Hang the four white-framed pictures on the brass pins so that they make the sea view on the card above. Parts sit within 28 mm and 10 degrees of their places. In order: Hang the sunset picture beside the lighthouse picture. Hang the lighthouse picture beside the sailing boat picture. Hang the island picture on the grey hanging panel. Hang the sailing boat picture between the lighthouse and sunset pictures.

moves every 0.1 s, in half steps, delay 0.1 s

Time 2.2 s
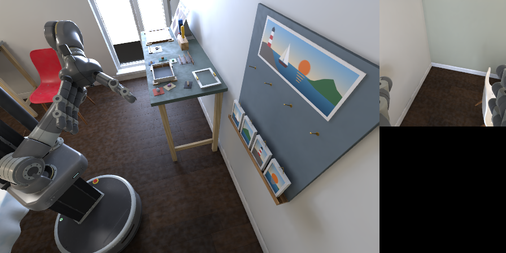C549 R429581341547543423413508451152t500408676i530590678m500590678r470590678e344629425

hold
B500500503
B500500512
B500500524
B500500535
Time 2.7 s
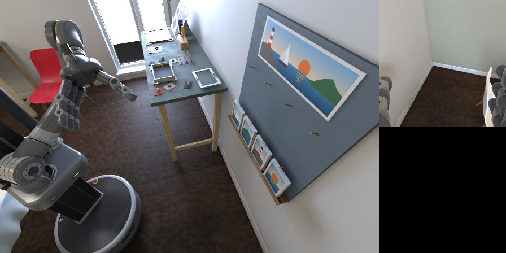C549 R430581346550543425415508448152t500408676i530590678m500590678r470590678e341629427

B500500545
R500500502 B500500554
B500500562
B500500568
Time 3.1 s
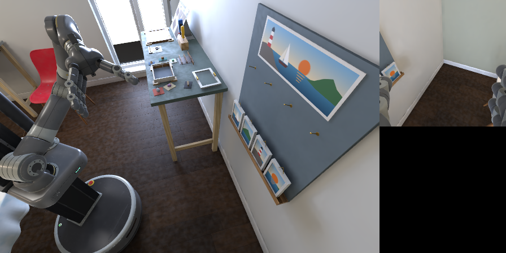C549 R428581367561543434424508435152t500408676i530590678m500590678r470590678e327629433

B500500573
R498498502 B500500576
B500500578
B500500577
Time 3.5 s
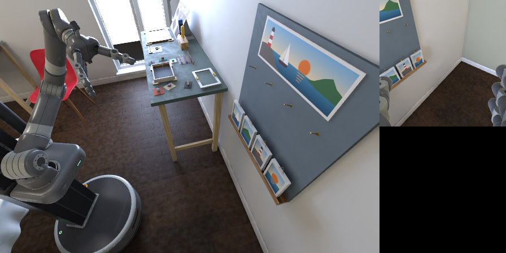C549 R419581397575543449441508419152t500408676i530590678m500590678r470590678e306629437

R500500498 B500500574
B500500569
B500500563
R502500498 B500500555
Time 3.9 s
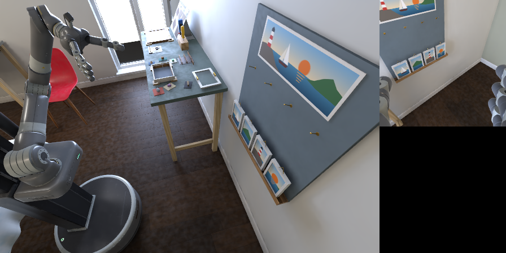C549 R405581421584543467460508409152t500408676i530590678m500590678r470590678e286629437

B500500546
B500500537
R500500498 B500500526
B500500514
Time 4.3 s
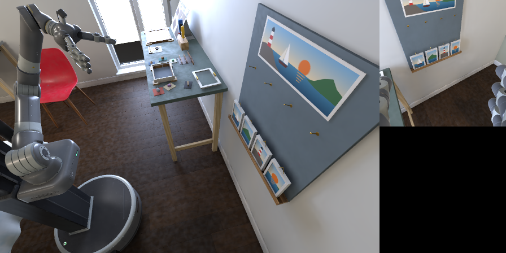C549 R395581433587543477471508405152t500408676i530590678m500590678r470590678e276629435

R503500497 B502500504
B510500500
B521500499
B532500499
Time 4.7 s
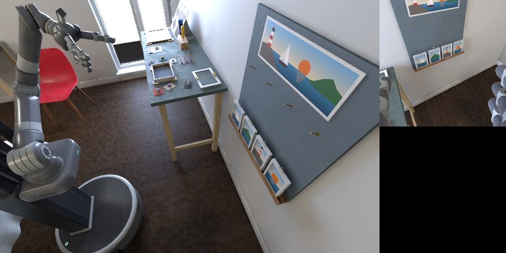C549 R399581435588543477472508404152t500408676i530590678m500590678r470590678e279629436

B542500499
B551500500
B558500500
B562500500
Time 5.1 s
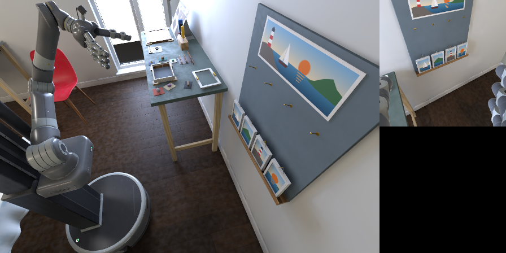C549 R420581441587543477471508404152t500408676i530590678m500590678r470590678e300629441

B564500500
B564500500
B563500500
B558500500
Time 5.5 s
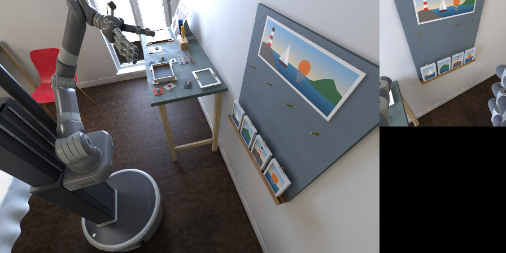C549 R447581448587543477471508404152t500408676i530590678m500590678r470590678e327629449

B551500500
B543500500
B534500500
B523500500
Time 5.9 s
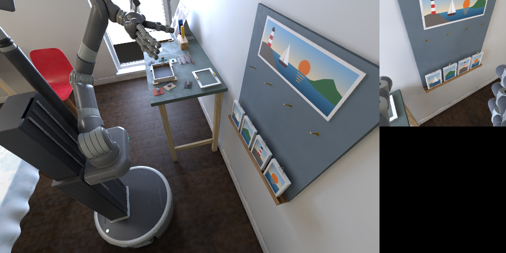C549 R466581454587543477471508404152t500408676i530590678m500590678r470590678e346629455

B511500500
hold
hold
hold
